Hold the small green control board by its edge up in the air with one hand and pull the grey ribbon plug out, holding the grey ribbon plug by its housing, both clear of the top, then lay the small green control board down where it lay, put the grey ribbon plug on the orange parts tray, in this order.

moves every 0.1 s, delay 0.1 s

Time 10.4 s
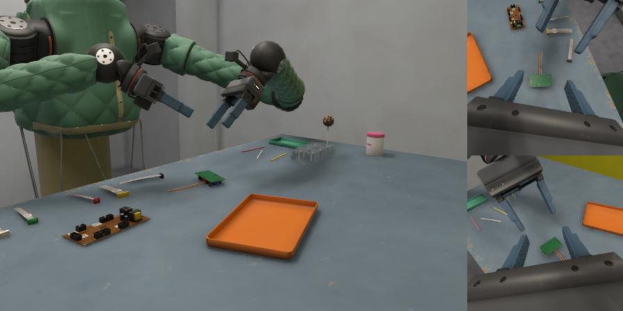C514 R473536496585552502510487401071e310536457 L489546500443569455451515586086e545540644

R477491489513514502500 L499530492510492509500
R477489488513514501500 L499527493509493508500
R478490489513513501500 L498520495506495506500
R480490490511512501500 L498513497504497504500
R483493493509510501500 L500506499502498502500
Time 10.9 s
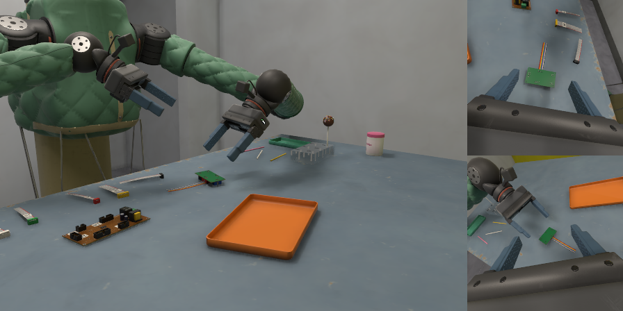C514 R461531489584555494486511402089e299533458 L489561496438567459440493580090e542547642

R488495494507507501500
R494496498504504501500
hold
hold
hold
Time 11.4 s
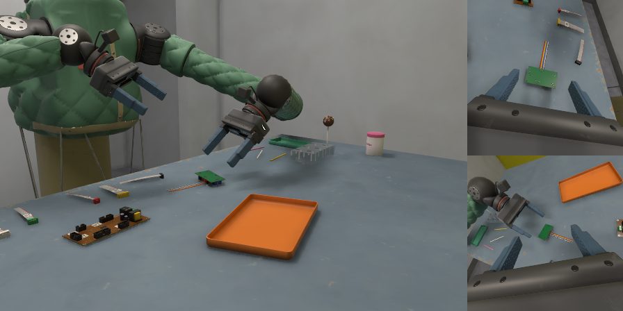C514 R456529486582557490475521406089e295532459 L489563496437566459439490579090e541548641

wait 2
L500497503
R501498502 L500496503
L500497502
R500498502
hold
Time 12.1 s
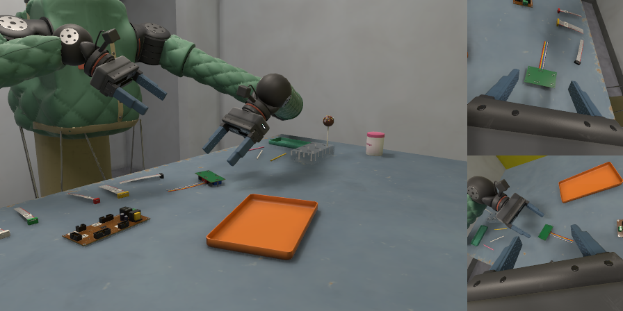C514 R456529486582557490475521405089e295532459 L489562496437566459439491579090e541547642

hold
L498504500
L495511497500501499500
L493518495
L492520495501501499500
L494518497
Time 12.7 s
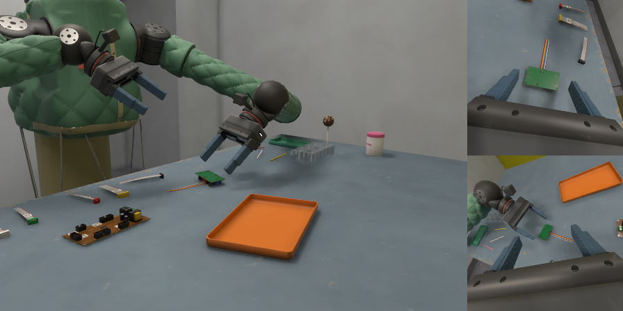C514 R456529486582557490475521405089e295532459 L487568494438567460440491579090e540549640

L496512499
L499505500
hold
L500498501
L500498502500500500460
L500498501500500500460
